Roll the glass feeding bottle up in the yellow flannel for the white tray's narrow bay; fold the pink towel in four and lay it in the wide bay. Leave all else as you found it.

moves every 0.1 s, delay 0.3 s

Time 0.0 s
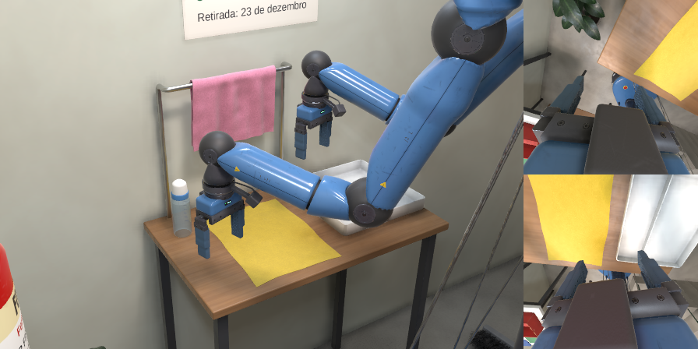C528 R533669605500600500566500575094e605635581 L476686521500600500566500575094e550644495

hold
B501503498
B503511493
B506521486
B510532479
B513541474
B515549469
B517554464
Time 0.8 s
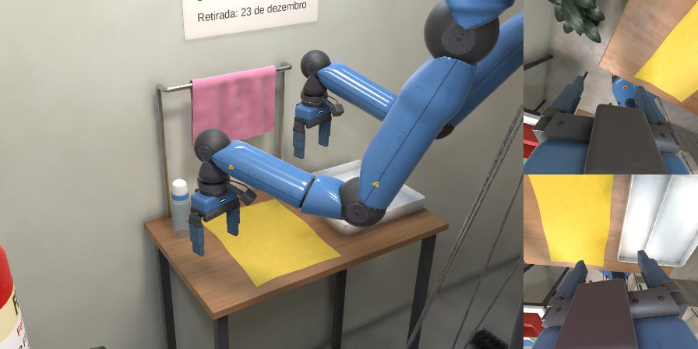C528 R532668605500600500568500573094e603635579 L472686523500600500568501573094e546644495

B519559461
B520561460
B520561459
B519560460
B518557462
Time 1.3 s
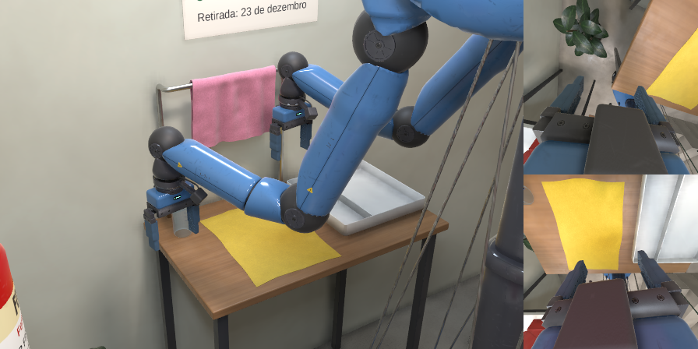C528 R517668602500600500577500563094e586635568 L447686529500600500577500563094e519644491

B517552465
B514546470
B511538476
B509528481
L503498500 B506518487
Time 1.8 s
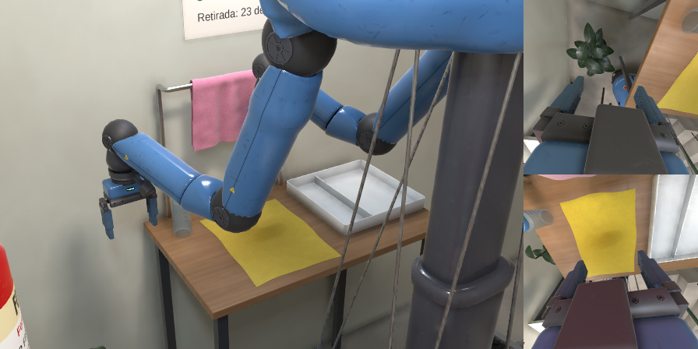C528 R502669602500600500586500551094e565635558 L422687539500600500586500551094e487644492

hold
hold
hold
hold
hold
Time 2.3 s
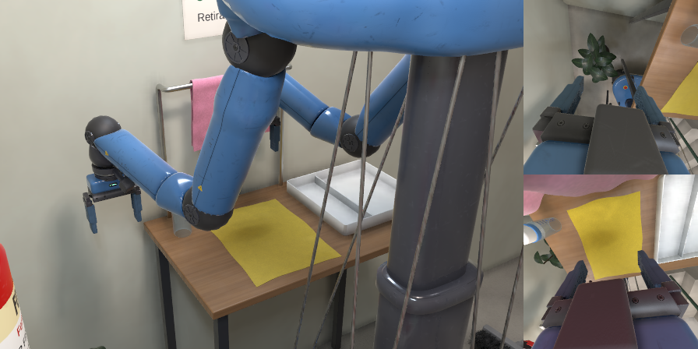C528 R497669603500600500588500547094e556635555 L414687544500600500588500547094e474644494

hold
hold
hold
hold
hold
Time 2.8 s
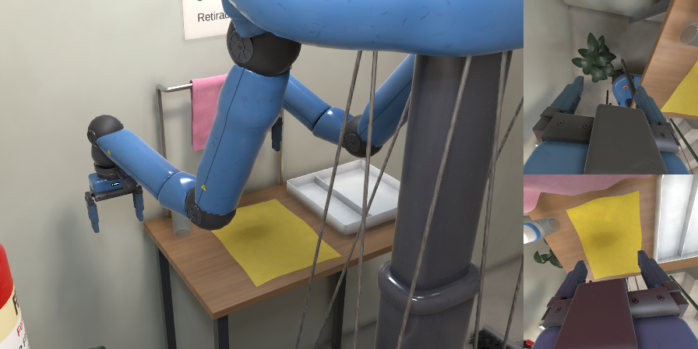C528 R497669602500600500588500547094e556635555 L415687544500600500588500547094e475644494

hold
R500504500e500504500 L500504500e500504500
R499512500e500512500 L499513500e500512500
R499520500e500519500 L500520500e500519500
R500524500e501522499 L500523500e500521500
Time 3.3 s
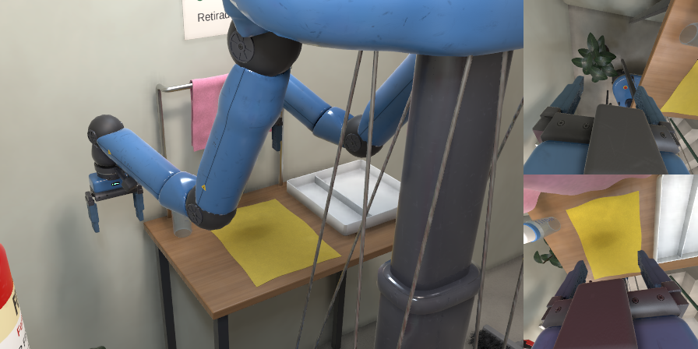C528 R498669603500600500588500547094e556635555 L415687544500600500588500547094e475644494

R501524500e501521499 L500523500e500521499
R501520500e500520500 L500521500e500520500
R500514499e499519501 L501514500e499520500
R500506499e499511501 L500506499e499512501
hold
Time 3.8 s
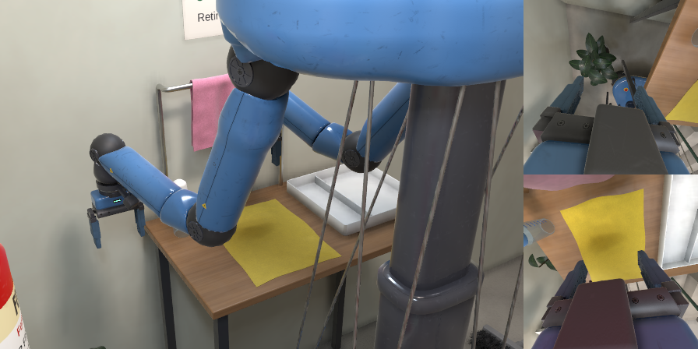C528 R497681603500600500588500547094e557645554 L415699544500600500588500547094e475653494

L500499500
hold
hold
R510506497502493500496 L506500506504500502500
R520512494504486501492 L512500512509500505500
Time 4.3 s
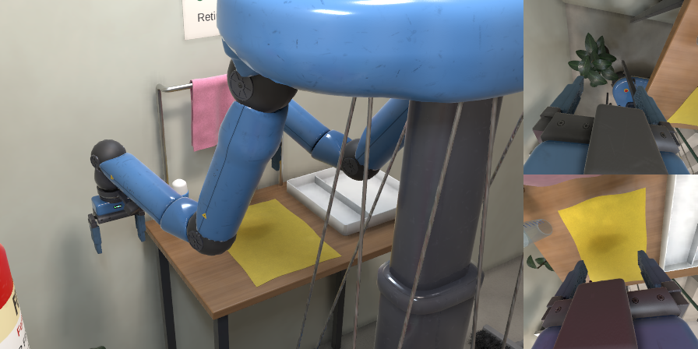C528 R497683602500600500588500547094e556650555 L415701544500600500588500547094e475659494

R525513492505483502500 L515499513511500506500
R525512492506483501488 L516498512511500506500
R524513493506484501500 L515499513510500505500
R523513493505484501496 L514500513510500505500
R522513493504484500500 L513500514511500505500
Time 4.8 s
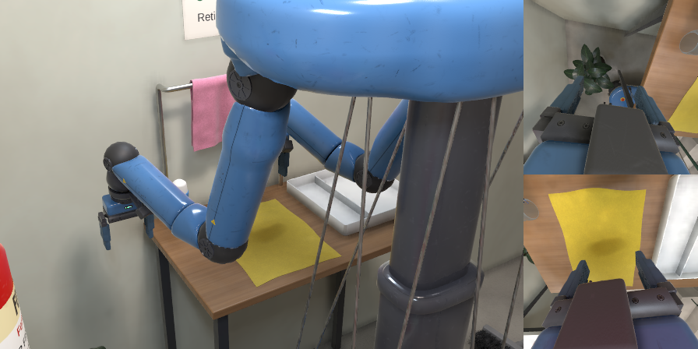C528 R506688600498600506577498564082e564655549 L420701549493599513588500547094e480661490

R522512492504483500496 L514499514511500506500
R524510491503483500500 L514498513510500506500
R525509491501483500496 L515498513510500505500
R524508491500483499500 L515498513511500505500
R524508491500483498496 L514499513511500506500
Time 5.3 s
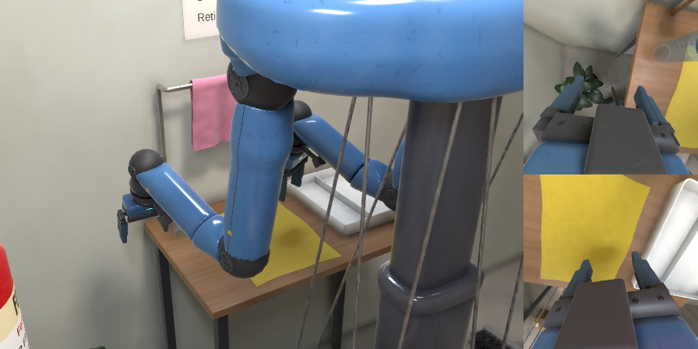C528 R518695596493599513553492585074e578662538 L427701556483593532588500547094e490664482

R524507490499484497500 L514499513510500506500
R524506490498484497496 L514498513510500505500
R525506491498483497500 L514497513511500505500
R525506491499483497496 L515498513511500506500
R525505490499483497500 L515498513510500506500
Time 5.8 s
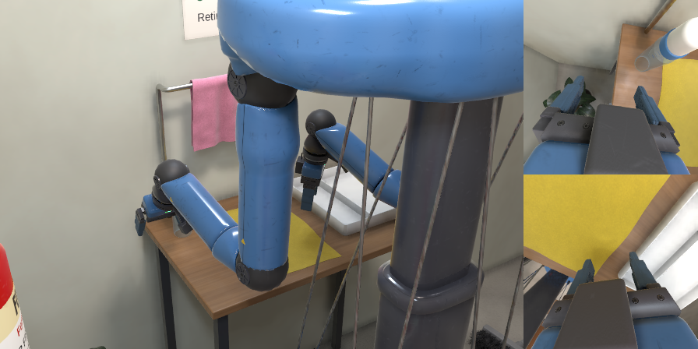C528 R532699590492599510523492597062e589664530 L436700564473583549588500548094e499665474

R525506490498483497496 L514498513510500505500
R525506490498483497500 L514498513511500505500
R525506491498483497496 L514498512511500506500
R525506491499483497500 L514497512510500506500
R525506491499483497496 L515497512510500506500
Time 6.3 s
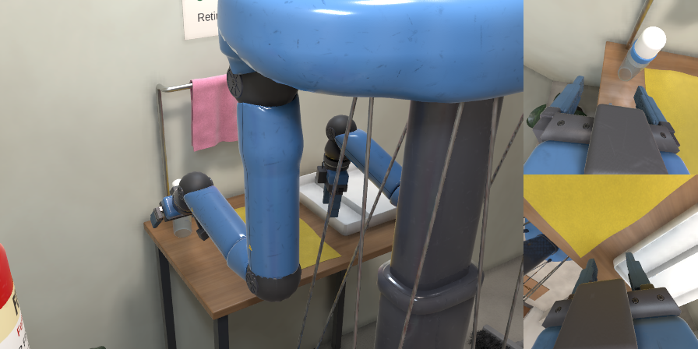C528 R546703585495600505489495599054e596665522 L443698571465569564588500548094e504664466

R525505491498483497500 L515497512511500506500
R523505491498484497500 L514498511510501505500
R514503494499491498500 L509499507506501503500
R504501499500497499500 L503499503
hold
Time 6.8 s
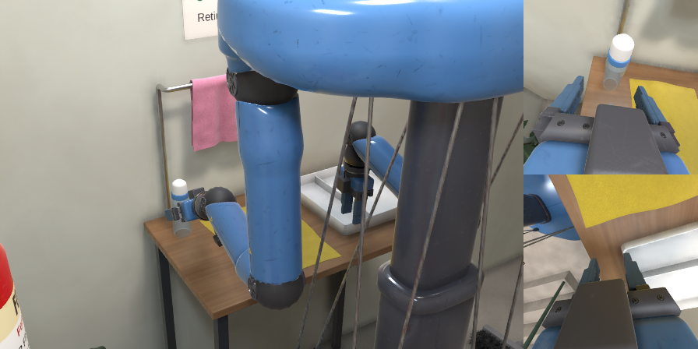C528 R560706580499600500457499590046e601664514 L452697578458550576588501548094e505664459

hold
L493508511500500500490
L486516522500500500484
L485517525
L487516522500500499478
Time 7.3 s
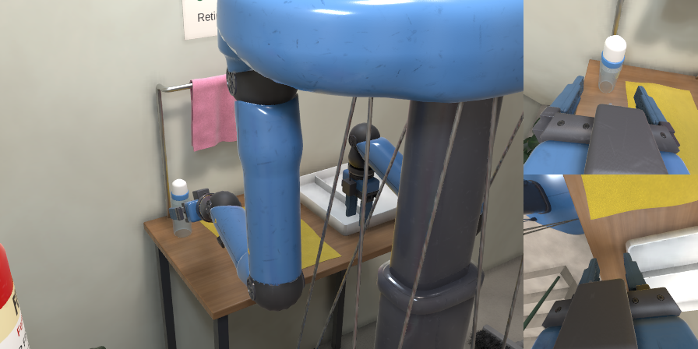C528 R562706579500600500452500588046e602664512 L453697580458547578588500548094e505663459

L489513520
L490510517
L495506510
hold
hold
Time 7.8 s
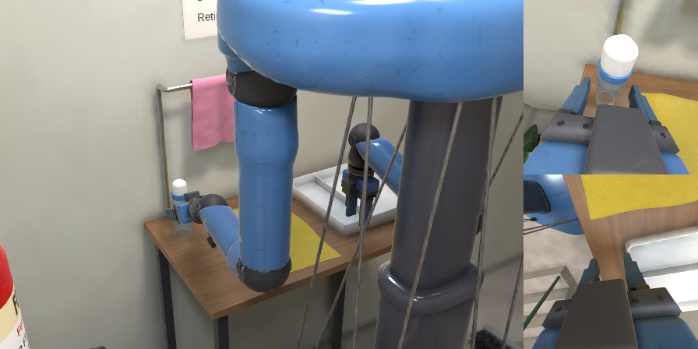C528 R562706579500600500452500588046e602664512 L445706593458547578588500548072e500665473

L500499499500500500460
L499500500500500500460
L500500500500500500460
hold
hold
L500500500500500500460
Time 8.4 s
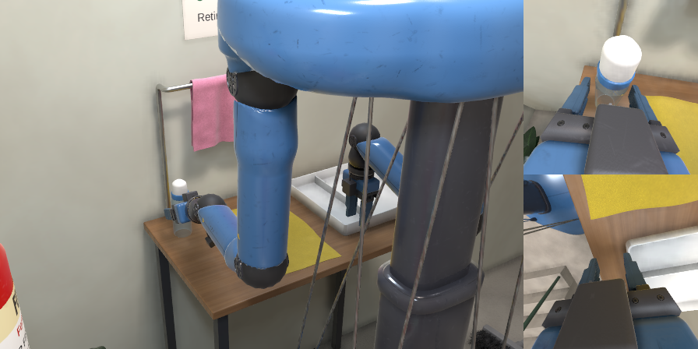C528 R562706579500600500452500588046e602664512 L444707594458547578588500547072e498665476

L500500500500500500490
L500500500500500500490
L500500500500500500490
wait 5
L501485498
L502471496499500501500
L505469496498501501500
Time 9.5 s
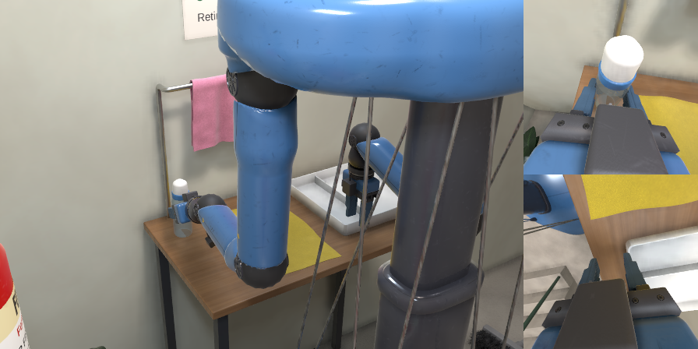C528 R562706579500600500452500588046e602664512 L444707594458547578588500548049e499665476

L508476496496503502500
L511485497492506503500
L514493498489508504500
L516497499488509505500
L516500499487509506500
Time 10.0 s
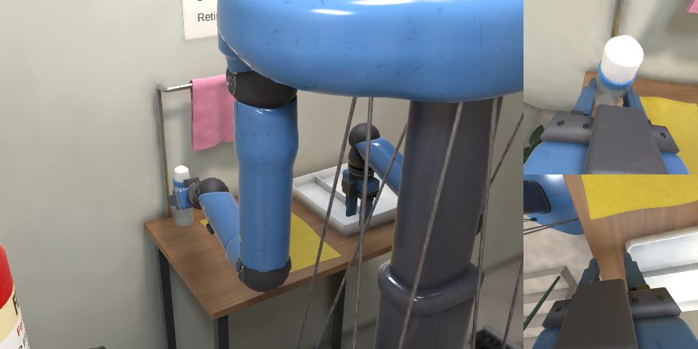C528 R562706579500600500452500588046e602664512 L446696592459549577589503546049e500665473

L517500498486510506500
L517500497485510505500
L517500497486510505500
L517500497486510506500
L517500497486510506500
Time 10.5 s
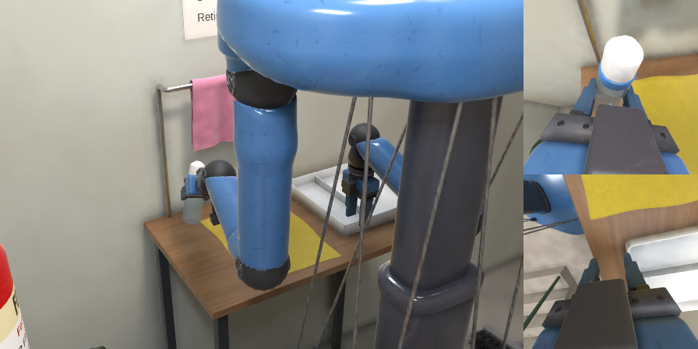C528 R562706579500600500452500588046e602664512 L455694591466563569594521527049e499665474

L516500498486509505500
L516500497486509505500
L517500497486510505500
L516499497486510506500
L516500496486510506500
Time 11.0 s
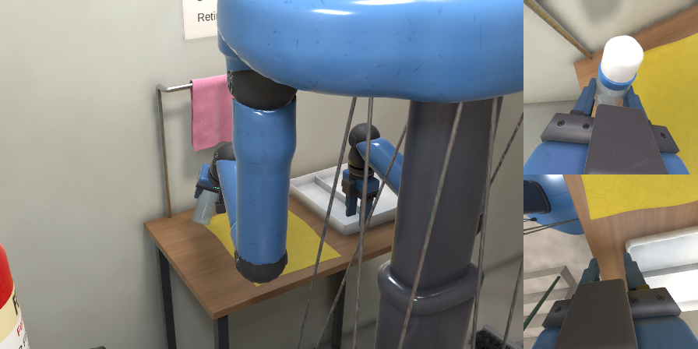C528 R562706579500600500452500588046e602664512 L464694590470577556594535501049e498664480

L516500496486510505500
L517501497485509505500
L517503497486509505500
L518505496486510505500
L519508495486510506500
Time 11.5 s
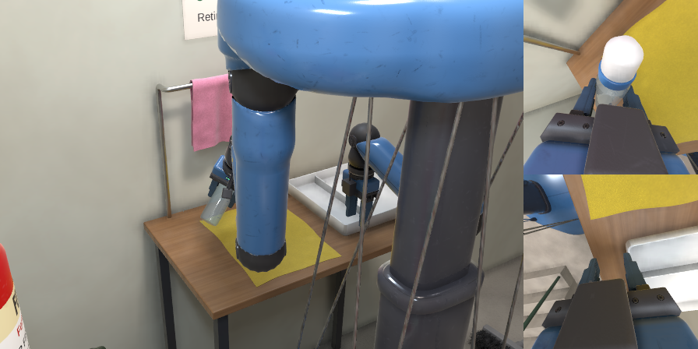C528 R562706579500600500452500588046e602664512 L474695588470587539587541473049e498663488

L520510496486510506500
L520512496486510505500
L521513497486510505500
L521513496486509505500
L520513496486509506500
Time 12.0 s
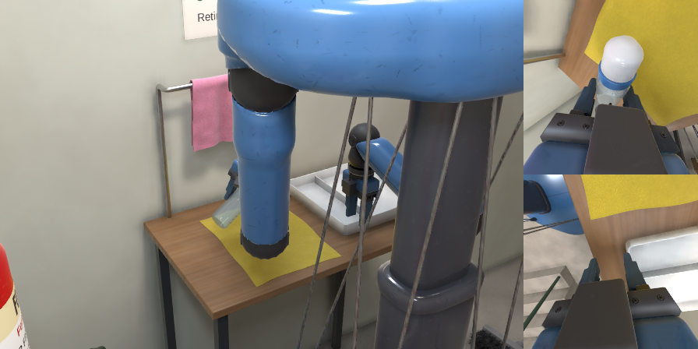C528 R562706579500600500452500588046e602664512 L484699585466592520575539446049e501662496

L520513496486510505500
L521512496486510505500
L521512496486510505500
L519511497487509505500
L511507498492505503500
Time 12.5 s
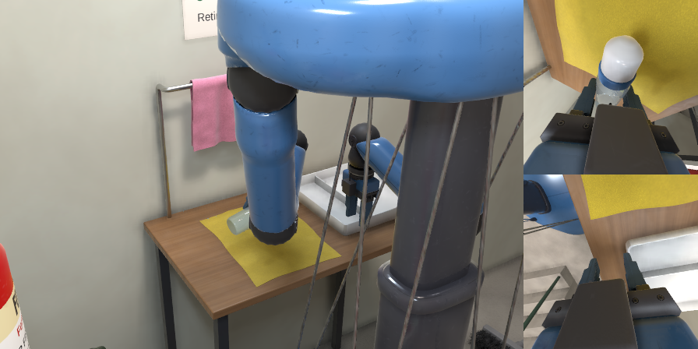C528 R562706579500600500452500588046e602664512 L495706583458591502559528424049e505659504

L504502499
R500499499
hold
hold
hold
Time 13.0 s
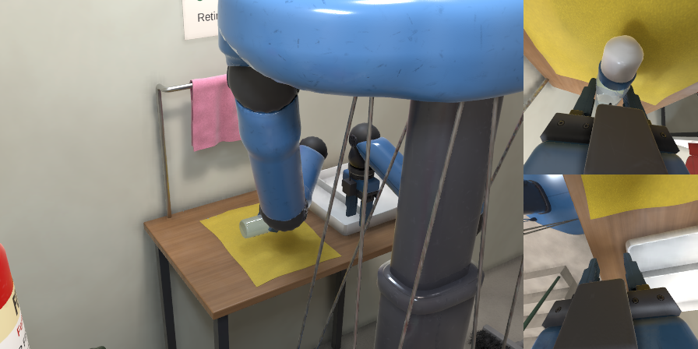C528 R562706579500600500452500588046e602664512 L503711582451587491547517414049e510656510

L500508499494500497500
L500516497489500495500
L501516497489500495500
L501514498492500496500
L500511499
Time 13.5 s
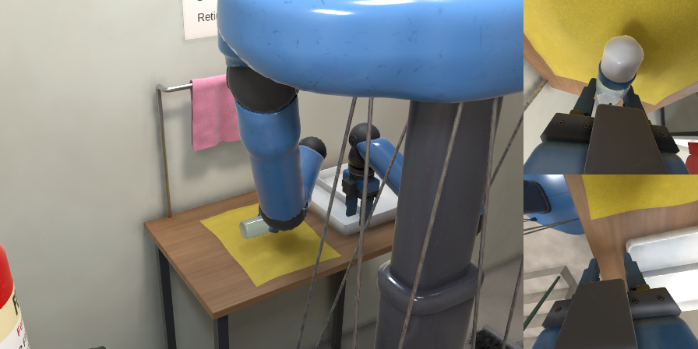C528 R562706579500600500452500588046e602664512 L503713582453587488548513413049e510655512

L500509499499500499522
L501505500
R500500500
hold
hold
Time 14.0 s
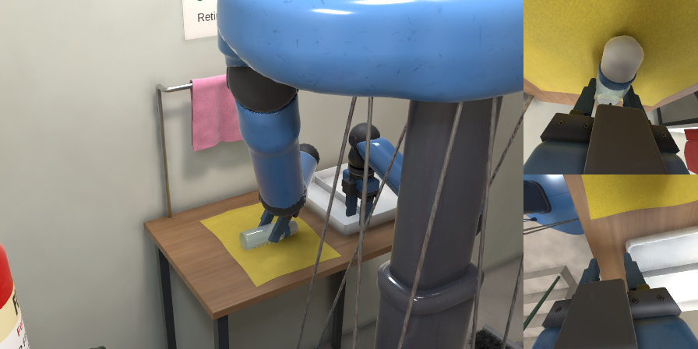C528 R562706579500600500452500588046e602664512 L503720581458588477548500412049e510652518

hold
hold
hold
hold
L501484500504501498500
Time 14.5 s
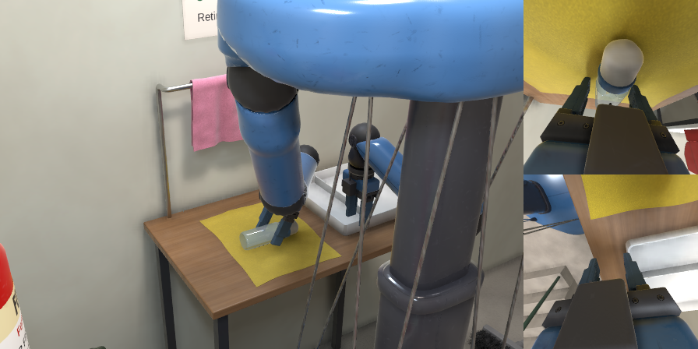C528 R562706579500600500452500588046e602664512 L503721581458588477548499412071e510652519

L502468499508501496500
R498500498 L500466494509501495500
R496500497 L498472489508501494500
R492501495 L495482481507501492500
R488502493 L492491473507501489500
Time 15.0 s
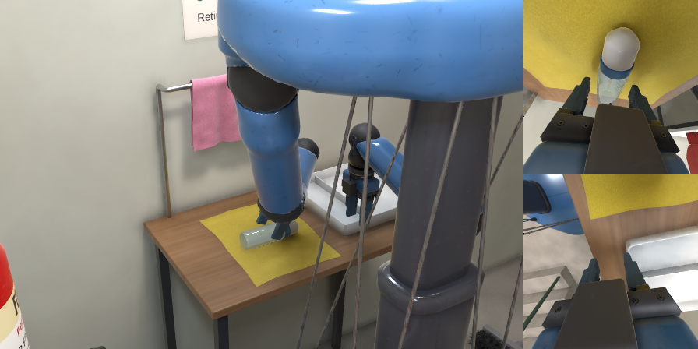C528 R562706579500600500452500588046e602664512 L503714581461590483547503412071e509655513

R485503491 L489499466506500487500
R482504489 L488504460505500487489
R480505488 L491508457504500488500
R479506488 L494510456502500489474
R479507488500500501500 L496511456500500490500
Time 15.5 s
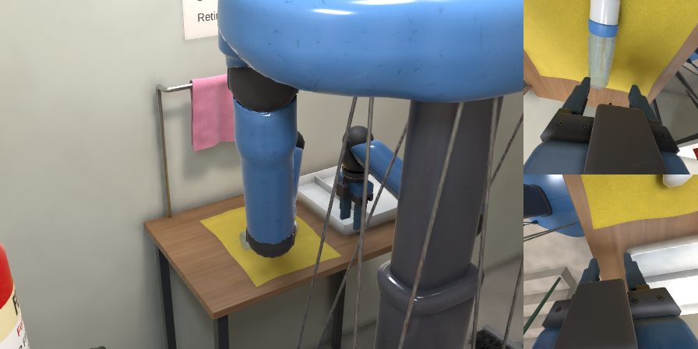C528 R557707576500600500452500588046e603664512 L500706569478598497547507412071e502662493

R480507488 L498510459499500491500
R487504492 L500506475
L500502492
hold
hold
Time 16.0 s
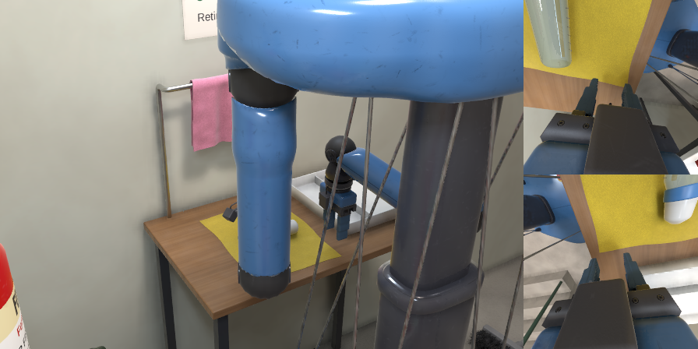C528 R546711569500600500452500588046e603664515 L497711545499600500548501412045e500664466

hold
R499513502 L500514499
R498526503 L499526499
R498527502 L498527500
R498522502 L499522501
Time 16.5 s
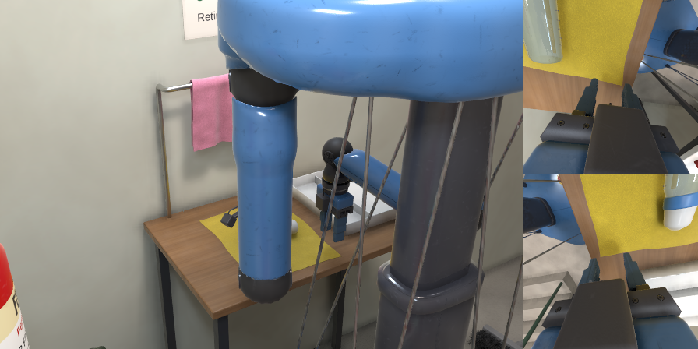C528 R545711569500600500452500588046e603664516 L497711543500600500548500412045e500664464

R499517501 L500517501
R500512500 L500512500
R501506500
L500504499
hold
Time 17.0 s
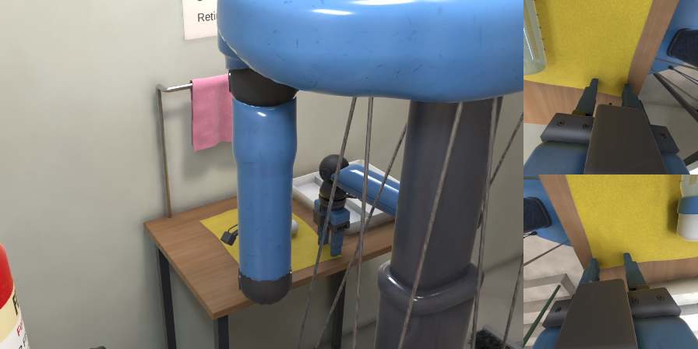C528 R544724570500600500452500588046e603664516 L497724543500600500548500412045e500664464

hold
R500503502500500500490 L499503501500500500490
R499503503500500500490 L498503503500500500490
R497503505500500500490 L497503506500500500490
R496503507 L496503507
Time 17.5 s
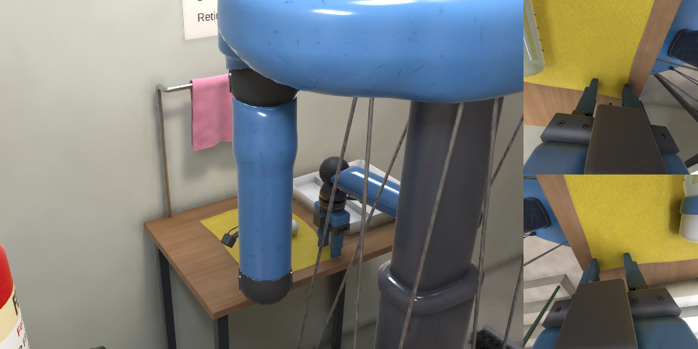C528 R544725570500600500452500588046e603664516 L497725543500600500548500412045e500664464

R497503507500500500490 L496503506500500500490
R497503507500500500490 L496503506500500500490
R497503507500500500490 L496503507500500500490
R497503507 L496502507
R497503506 L497502505
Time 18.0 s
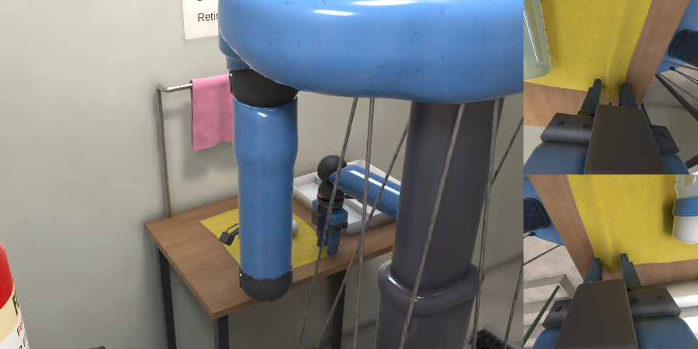C528 R542725572500600500452500588036e601664518 L495725546500600500548500412036e500664466

R499502503500500500490 L499501502500500500490
R500501501500500500490 L499501500500500500490
R500501500500500500490 L499500500500500500492
L500500500500500500492
R501501500500500500490 L500500500500500500495
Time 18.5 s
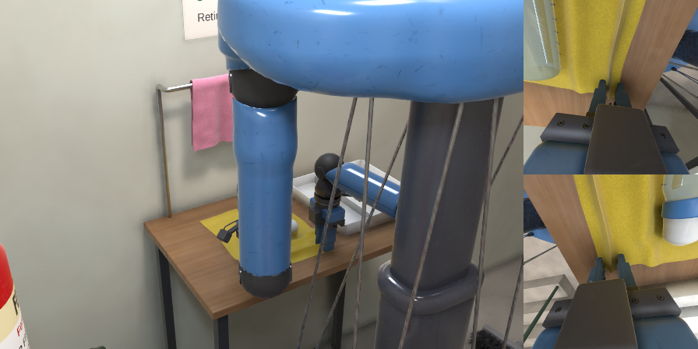C528 R541725575500600500452500588026e599665520 L494725548500600500548500412016e500665469

R501501500500500500492
R501501500500500499492
R501501500500500499492
R500501500500500500495
hold
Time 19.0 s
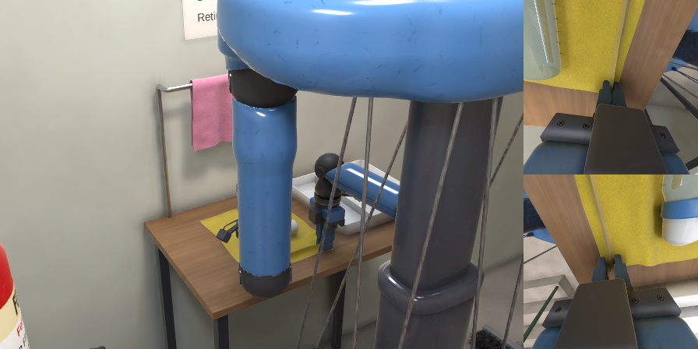C528 R541725575500600500452500588016e599665520 L494724548500600500548500412006e500665469

hold
R499490504 L497489503
R497479509 L494479508
R494475514 L492476514
R491477518 L489478518
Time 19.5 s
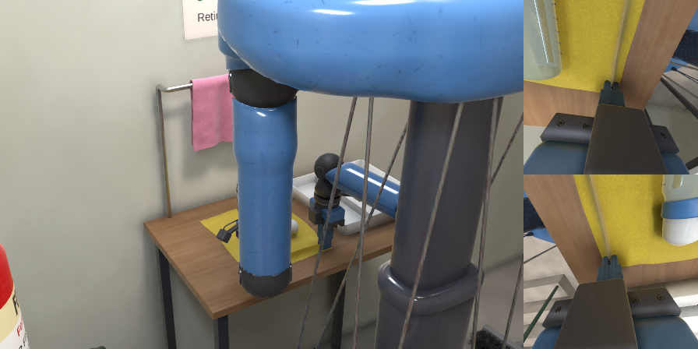C528 R541724575500600500452500588003e599664520 L494724548500600500548500412002e500665468

R489481522 L487482522
R488485524 L486486524
R488491525 L486490525
R487495526 L485495526
R487498525 L485499525
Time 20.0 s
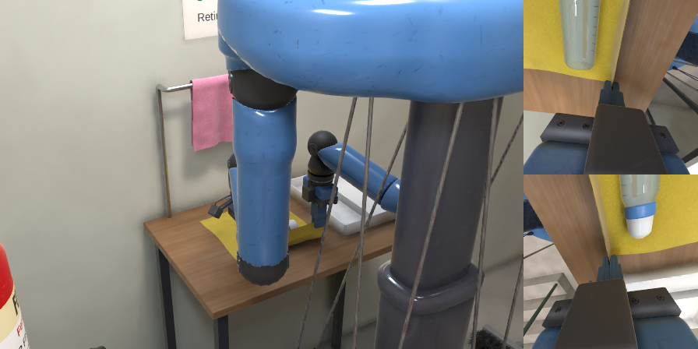C528 R536712584499600500452500588003e592665526 L488712558501600500548500412002e499665478

R488501524 L486501524
R489505522 L488504522
R490507520 L489507519
R492509517 L490509516
R493509514501500500505 L492509514500500501510
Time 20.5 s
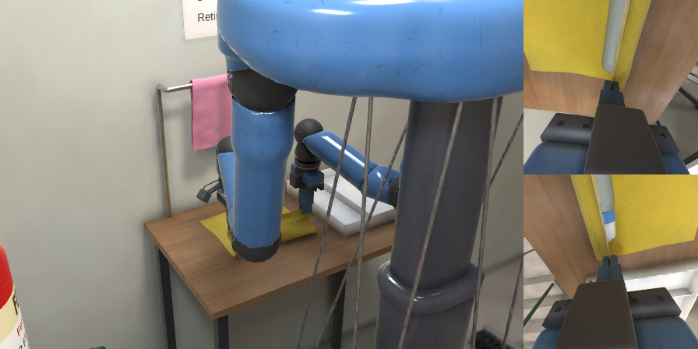C528 R529711598500600499452500588003e582663538 L481711572501600500548500412002e496662493

R495508512 L493509511500500501505
R496506510500500500513 L494508509500500500514
R496504507500500500500 L497506506500500500500
R497503505501500500519 L498502506501500501509
R497502506 L497502506
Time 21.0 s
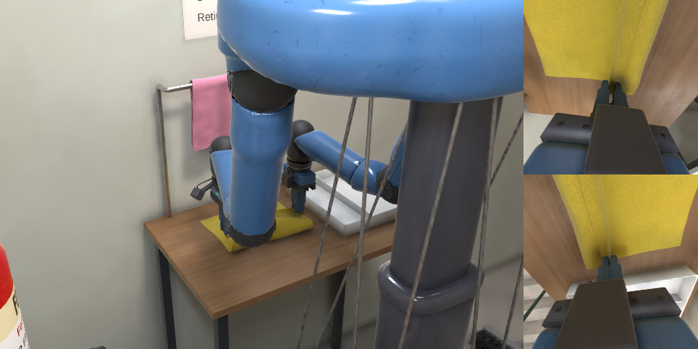C528 R525715606500600500452500588003e577660545 L476715580500600500548499412012e493660502

R496500507500500500504 L496501507500500500517
R496496507 L496496507
R496491506 L496490507
R497481503 L498480504
R498473497501500500500 L498470501502500501504
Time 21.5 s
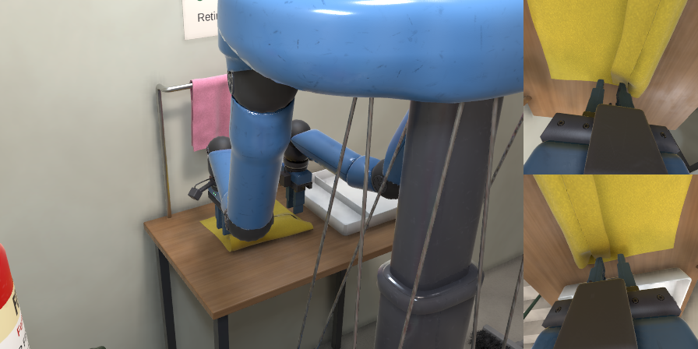C528 R523716610500600500452500588026e574659548 L474716583500600500548500412026e492658505

R494477484503500501500 L496465498505500503500
R489487472504500502500 L494465496508500505506
R484494463505500503500 L491465495511500506500
R482498458505500503500 L489465495513500507505
R481500457506500503500 L489465495513500507500
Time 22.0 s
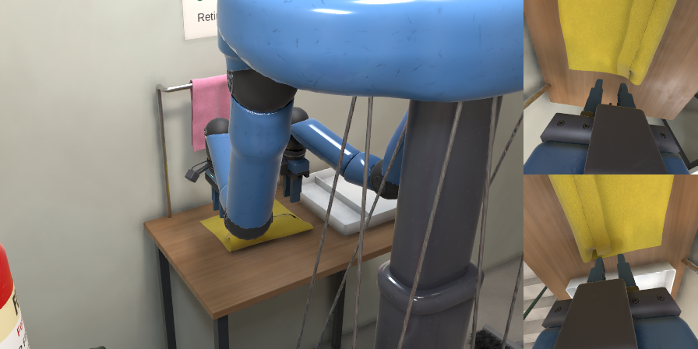C528 R520706607499600503452497588026e573659548 L472702585497600505548506412035e492658506

R481500457506500504503 L489465496513500507505
R481500456506500504500 L490464496514500508500
R483500459505500504500 L490466496513500507500
R490500475503500502500 L494480497507500504500
L498494499502500502500
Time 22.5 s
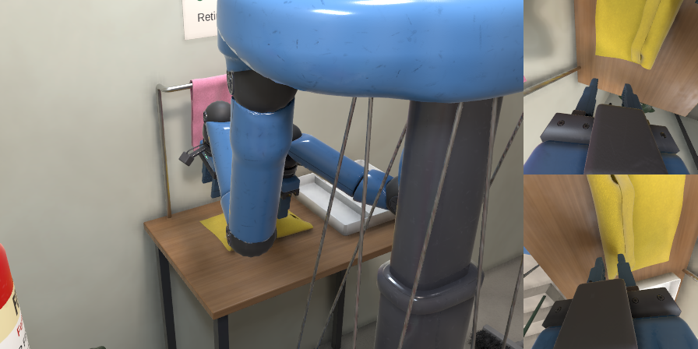C528 R509705583493599514453484587026e579663534 L466682582484594530545534417046e494661496

hold
hold
hold
R500500499
hold
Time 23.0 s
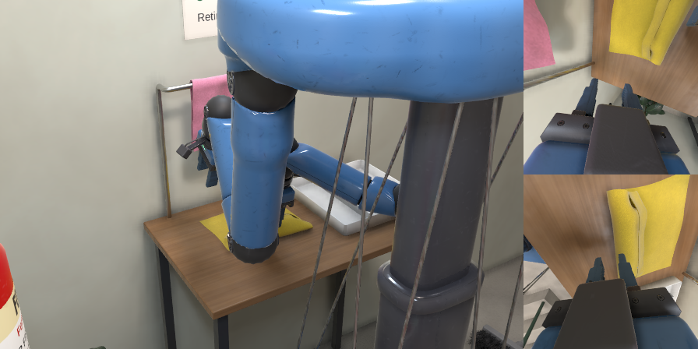C528 R506705575490598519453479586029e582664530 L464675581479590539543544421046e495662492

hold
hold
R502511497 L502488502505500502500
R504522493 L504476503510500505500
R504524493 L505472503512500507500
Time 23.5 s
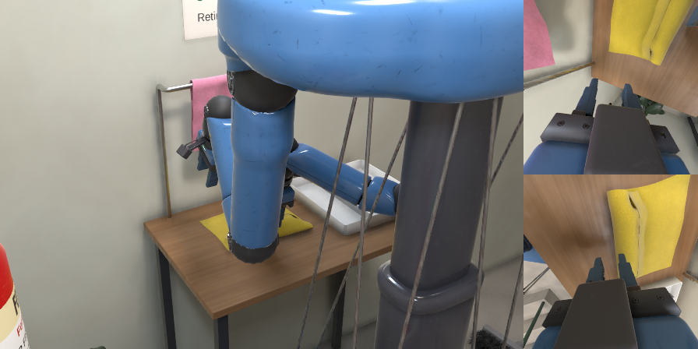C528 R506705575490598518453479586029e582664530 L464675581479590538543544421046e495662492

R502522497 L505472503512500507500
R498519504 L505472503512500506500
R494514510501500501500 L504472504512500506500
R492504515503500502500 L504472505512500507500
R491495517505500503500 L504474504511500506500
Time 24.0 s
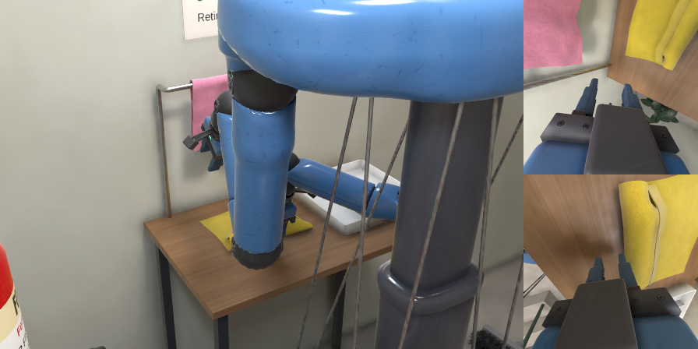C528 R507716573490598518453479586029e585664528 L467662583470578554537562431046e496663488

R490491519507500504500 L503484501507500504500
R489490520507500504500 L501494500
R489492520506500503500 L500499500501500500500
R489495520505500503500
R489496520504500502500
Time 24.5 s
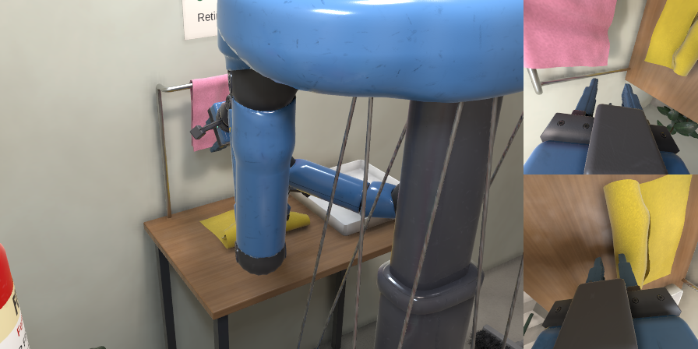C528 R502716582486595526455470584029e582664530 L468650584463564567530576443046e498664485

R489497520
R489498519
R490498519
R490497519
R490495519
